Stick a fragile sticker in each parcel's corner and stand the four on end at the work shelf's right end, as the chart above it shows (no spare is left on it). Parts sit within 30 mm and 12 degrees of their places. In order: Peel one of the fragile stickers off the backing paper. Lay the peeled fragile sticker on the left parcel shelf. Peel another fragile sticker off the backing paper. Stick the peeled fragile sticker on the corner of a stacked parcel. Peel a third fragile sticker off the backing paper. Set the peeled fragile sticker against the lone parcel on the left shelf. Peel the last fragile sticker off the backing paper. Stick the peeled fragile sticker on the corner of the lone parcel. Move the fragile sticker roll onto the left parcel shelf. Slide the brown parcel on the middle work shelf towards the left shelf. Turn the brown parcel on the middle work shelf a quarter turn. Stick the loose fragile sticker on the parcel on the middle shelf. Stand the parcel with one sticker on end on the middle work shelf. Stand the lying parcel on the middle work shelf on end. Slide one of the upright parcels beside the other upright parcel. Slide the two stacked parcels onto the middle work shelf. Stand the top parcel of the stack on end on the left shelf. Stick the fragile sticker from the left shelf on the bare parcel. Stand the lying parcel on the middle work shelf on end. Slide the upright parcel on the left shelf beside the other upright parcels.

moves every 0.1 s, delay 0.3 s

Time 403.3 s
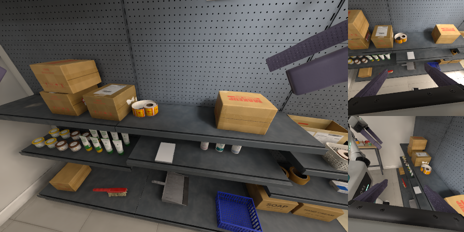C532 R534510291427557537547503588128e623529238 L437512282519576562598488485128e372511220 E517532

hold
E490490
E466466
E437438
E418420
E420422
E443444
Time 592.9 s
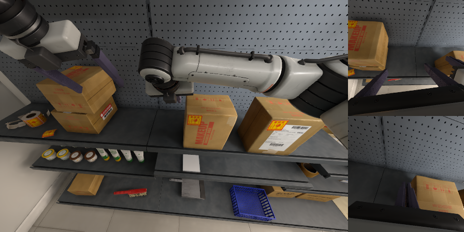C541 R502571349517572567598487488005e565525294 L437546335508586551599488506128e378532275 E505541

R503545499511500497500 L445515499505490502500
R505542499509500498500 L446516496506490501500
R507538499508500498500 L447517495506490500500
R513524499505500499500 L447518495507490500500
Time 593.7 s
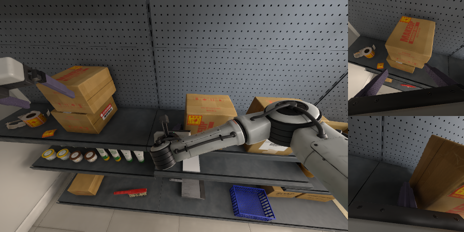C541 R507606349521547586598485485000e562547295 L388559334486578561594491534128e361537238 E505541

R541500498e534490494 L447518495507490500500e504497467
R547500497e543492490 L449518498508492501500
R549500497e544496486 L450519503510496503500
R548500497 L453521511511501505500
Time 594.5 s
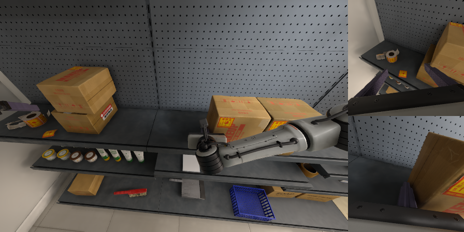C541 R538606346520547586598486485000e591544288 L343577335471559575587484546128e363534209 E505541

R547500497 L484518530511513508500
R540500497 L492514529508511506500
R531500498 L500510527505509503500
R527500499e520505476 L503509526504508501500
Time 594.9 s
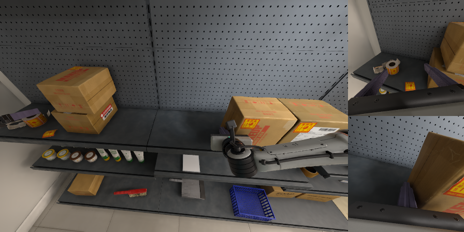C541 R559606344520547586598486485000e609540277 L331585345478540589595487529128e362535213 E505541

R529500498 L504511529503508501500
R538500497 L508513536503511501500
R544500497e524504457 L511517541503513500500e507533546
R544500498e522508455 L511518540503512500500e511539545
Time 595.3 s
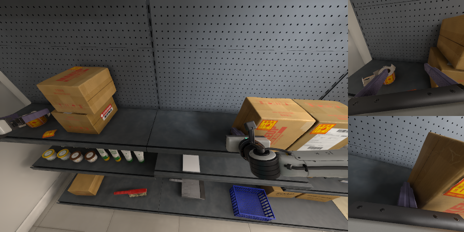C541 R572607343520547586598485485000e620540264 L330591356490532594599490514128e361537227 E505541

R540500498 L509517536503510501500e516536547
R531500498 L507513528502508501500
R518500499 L507506520502506501500
R512500500 L504505513501503501500
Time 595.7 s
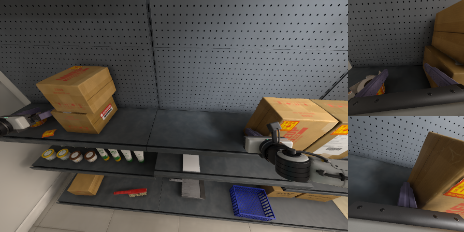C541 R589606342520548586598486485000e630542247 L335598373508527596599490494128e363549246 E505541

R510500500 L504505512501503500500
R511500500 L504505513501503500500
R511500501 L507504510501503500500
R512501500 L510502504
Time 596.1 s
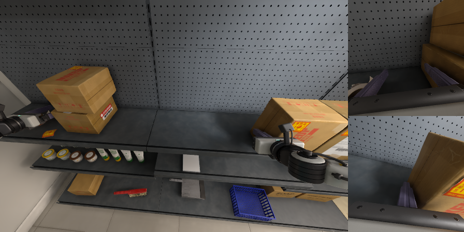C541 R596606341520547586598485485000e633542238 L338601382517525595598491485128e371558261 E505541

R513500500 L512500500
R507499499 L515499498
R495497501 L523499498
R484490503499500500500 L531499497500500501500
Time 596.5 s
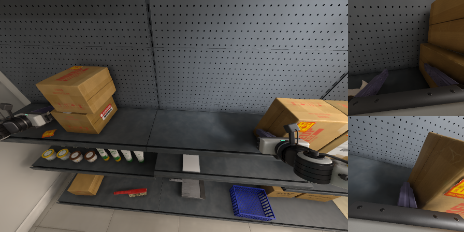C541 R600606341520547586598485485000e634542235 L341603385520524595598491482127e378562271 E505541

R482477503496500501500 L541499495
R485465502492500501500 L548500493
R490457501489500502500 L552500493499502500500
R493451501488500503500 L552500493
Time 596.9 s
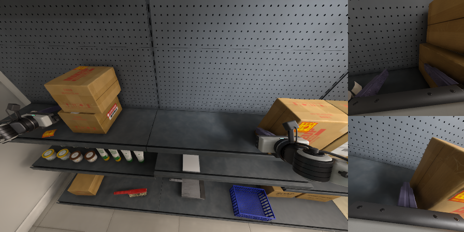C541 R597603341520549585598485485000e634541236 L351603384519524595598493483127e369558258 E505541

R494449501488500503500 L552500492500502500500
R494452500488500503500e494475510 L550500492
R494457499488500503500e493474511 L547500494
R495460499489500503540e491474512 L545500494500502500500
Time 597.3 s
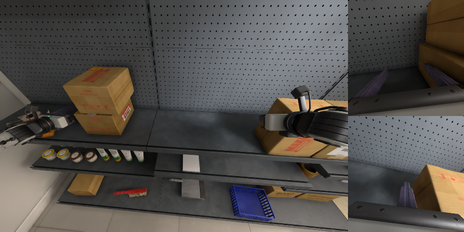C541 R593583342519562576598486487000e633534237 L372602381519525595598493482127e365555249 E505541

R493458498488500503540e489474515 L546501492
R489454497487500503540e484471520 L548501492
R487457496487500503540 L549501492500501500500
R488464495488500503540 L551500492
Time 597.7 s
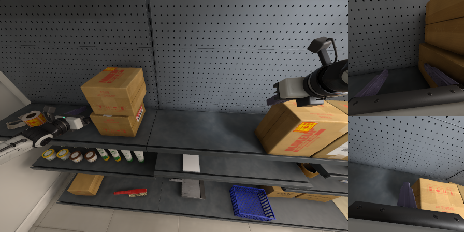C541 R590563341516575564599488490000e630523242 L390602379519526595598494482127e366564244 E505541

R492478496492500502540 L551499492500502500500
R497492499497500501540 L551499492500502501500
R501500500500501500540 L552499492
R502501500501501500540 L552500492
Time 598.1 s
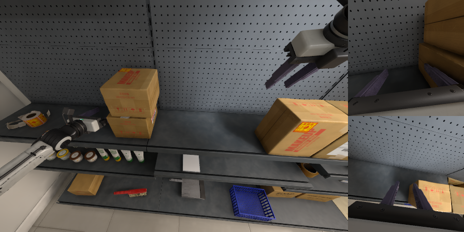C541 R585545340512586550599491492059e623511250 L410603376519526595598494482127e375583240 E505541

R501501500 L551500493
L551499493500502500500
L551499492e534523506
L552500492
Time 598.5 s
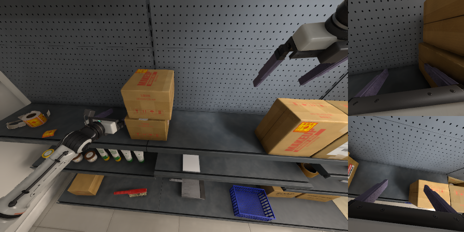C541 R585545339512586549599491491128e622510251 L431602373519527594598496481127e386596241 E505541

L552500492500501500500
L551499492
L551500492500502500500e538514505
L551500493e539512504
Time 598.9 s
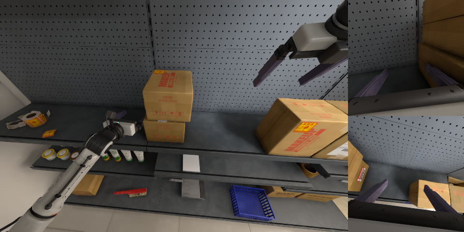C541 R585545339512586549599491491128e622510251 L452602370519527594598497481127e401606244 E505541

L546500493500502500500e534509503
L538500494500502501500e527505503
L525500496
hold
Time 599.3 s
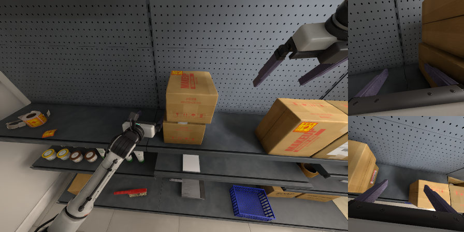C541 R585545339512586549599491491128e622510251 L473602367519528594598497481127e418612247 E505541

L503500499
hold
L502500499
L507500499
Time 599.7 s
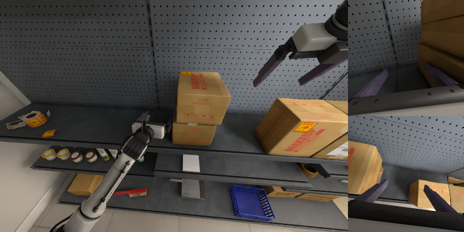C541 R585545339512586549599491491128e622510251 L480602366520528594598498480128e426614247 E505541

L514499499500501501500
L515499499
L509498499501501501500
L494495499500501501500
L481491500498501501500
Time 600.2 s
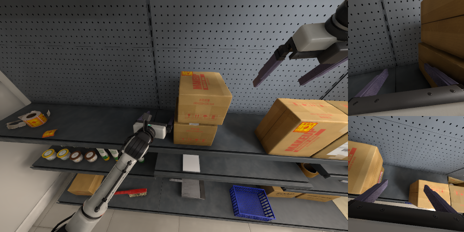C541 R585545339512586549599491491128e622510251 L483602366520528594598499480127e428614248 E505541

L479478501494500501500e473486526
L488463499489500502500e481477547
L495453497486500503500e492468560
L497451495484500504500
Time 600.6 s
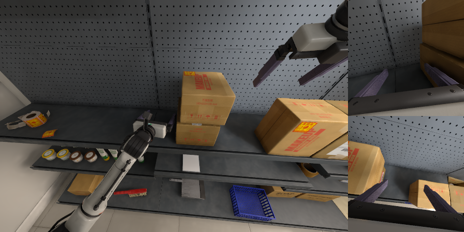C541 R585545339512586549599491491128e622510251 L481599366521529593598500479128e425613250 E505541

L498455495485500504500e509459556
L499462495488501503500e502457546
L498477497492500502500e497469529
L498491499e498487511
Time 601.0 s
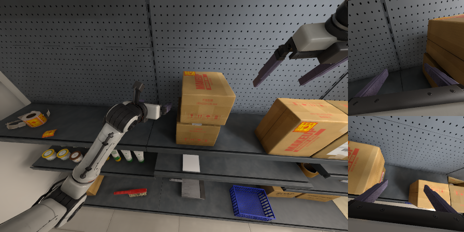C541 R585545339512586549599491491128e622510251 L477580365519547586598500479128e421600273 E505541

hold
hold
R484501495499497506500 L505490486497502497500e491488507
R469501490498494512500 L510478470494505494500e483474514
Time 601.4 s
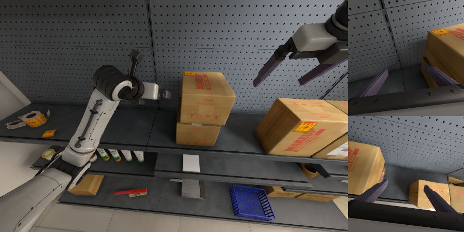C541 R585545339512586549599491491128e622510251 L477570363518558580598500478128e421587287 E505541

R462501486498494515500 L512470460493506492500e483466517
R460501485498494516500 L516470456491507492500e487464517
R460501486498493516500 L524473456490508491500e494464516
R461501486498493516500 L532477457490508491500e498464515
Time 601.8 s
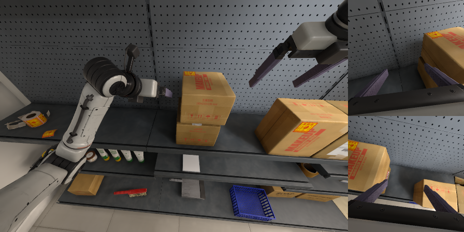C541 R578545337502588548600500496128e622511251 L479565357523560577597495475128e418582289 E505541

R460500486498493516500 L539483459491507491500e503466514
R461500489497494516500 L544488464491507491500e507468512
R464502502494495514500 L547492477488507492500e510468511
R469504516492496511500 L545495492486506494500e512469510
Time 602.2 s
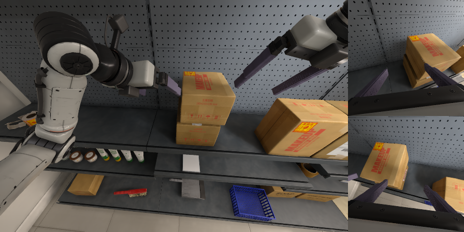C541 R560546331477586545597523505128e624514249 L489553338539565565592479467128e414566296 E505541

R478505525491497507500 L533499511487503497500e515479508
R488504525492499503500 L520500522489501499500e514490505
R495501516495500501500 L510500517494501499500
hold
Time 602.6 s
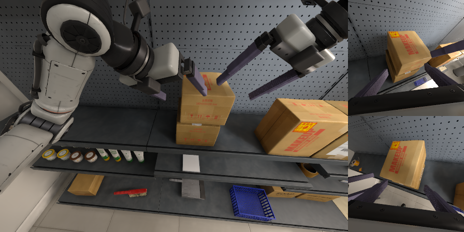C541 R545546331456583535590544509128e622515255 L508549328551570550586464464128e418552302 E505541

hold
hold
hold
hold
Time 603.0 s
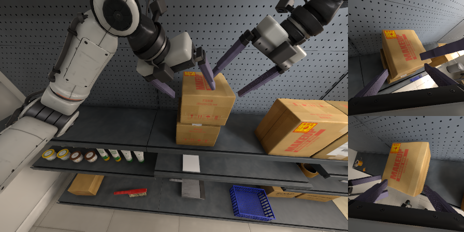C541 R541548338453584527588547506128e616514263 L513550334552575542585459467128e423550303 E505541

R500505515494500500500 L503504515493500500500
R499510529487500501500 L506508529486500501500
R498514535485500501500 L507510534485500501500
R499512532486500501500 L507509531486500501500
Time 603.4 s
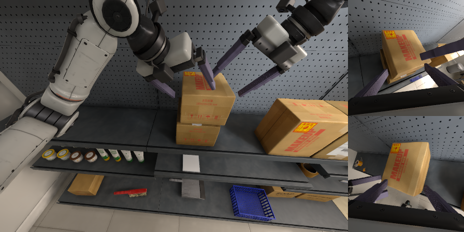C541 R541547338453584528588547506128e616514263 L513550334552574542585459467128e422550303 E505541

R498510527488501501500 L506508526488500501500
R497513524490501500500 L506511522490499501500
R497515519492500500500 L507513517493499501500
R494511510496500500500 L508509509497500500500
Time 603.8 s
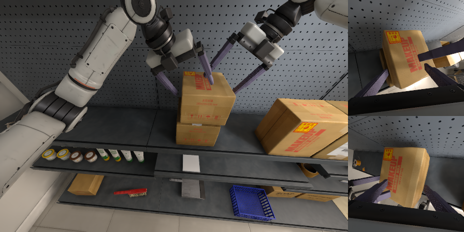C541 R541552351452587510587549497128e600515278 L516553347551582525586454476128e430546304 E505541

R491506504 L510504501
R490501501 L511502498
R490497501 L509497498
R490486500 L509487497
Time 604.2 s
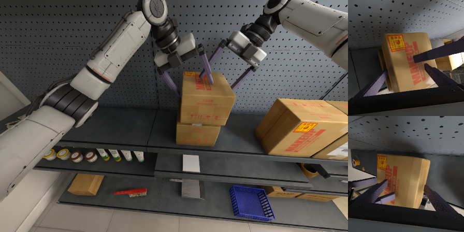C541 R539558359451587498587549491128e583518288 L519558354550585515586453482128e438543305 E505541

R488476496e493487497 L506478494
R483474488 L501477486
R481480484 L499482482501501498500
R485488489 L503491488
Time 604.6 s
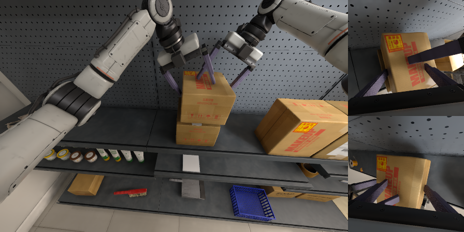C541 R538557360454589499588546490128e580517288 L521557354548586515587454483128e440541305 E505541

L507497494
L508499497
hold
hold
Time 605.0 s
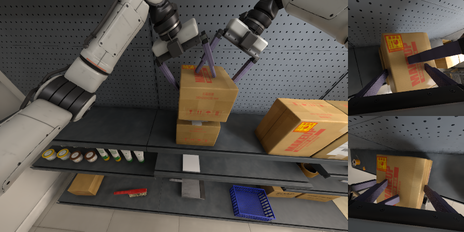C541 R535550355454589500588546490128e583513286 L518549350548586516588455484128e438538305 E505541

hold
hold
R473495496504500503500 L490498495504502497500
R454493493507500503500 L471497492508502497500
R441491491509500502500e502491495 L458496490510502497500
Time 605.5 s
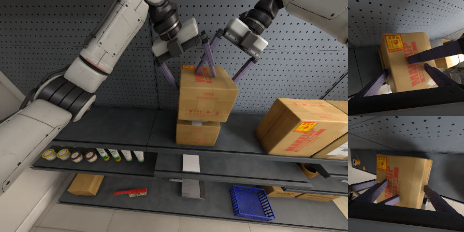C541 R535550355454589499588546490128e583513286 L518549350548586516588455484128e438538305 E505541

R437491491511500502500e497488496 L454496490511502497500
R437492490511500503500e492489499 L453497490512502497500
R437493491511499503500e487490500 L453498491512502497500
R436496494512499503500e481490502 L452501494513502497500
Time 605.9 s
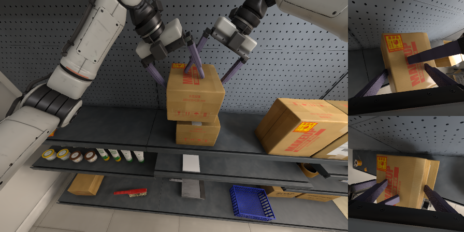C541 R522549353455589507589546495128e585511284 L505549348548584524587456480128e425544304 E505541

R436498496513500503500e477491503 L452504497513502497500
R436500498513499503500e472492503 L452505499513502497500
R436501499513499503500e467492503 L453506501513502498500
R437502500513499503500e464493502 L453507502514502498500
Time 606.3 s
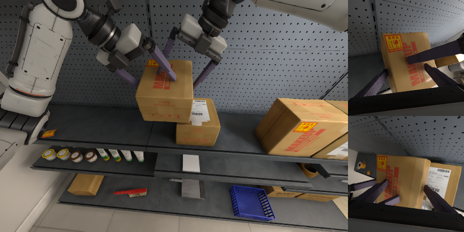C541 R498548351456587523589545503128e579505284 L481549346550578538587459472128e403552296 E505541

R438502500514499503500e462494501 L454508502514503497500
R444505501515499502500e465494498 L461511504516502497500
R453509502517499502500 L469514505517502498500e469508442
R467513502519498502500 L484518507518502498500e475503445
